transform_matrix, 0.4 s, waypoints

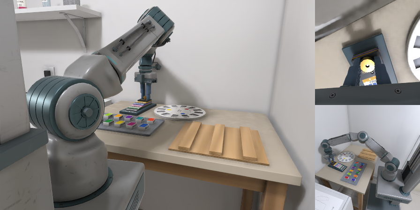R 705 2 50, 0 -1 -100, -48 -88 1, 24. Base. Camera -296 -246 255, 96 18 -23, 19 -98 1
matrix: 0.877 -0.481 0.001 0.705 -0.481 -0.877 -0.008 0.002 0.005 0.006 -1.000 0.050; gripper: 0.024
base: 0.000 0.000 0.000

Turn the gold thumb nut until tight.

matrix: 0.791 -0.612 0.000 0.705 -0.612 -0.791 -0.015 0.003 0.009 0.012 -1.000 0.050; gripper: 0.012
